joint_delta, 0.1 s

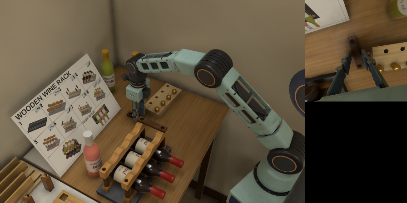R joints -20 47 -11 74 10 60 -13, 620 138 34, 0 0 -100, 34 -94 0, 36. Torso joints 308. Base. Camera -145 724 1070, 53 -47 -71, -65 -76 0

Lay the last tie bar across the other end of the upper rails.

R501507502504501488499500 B500500500
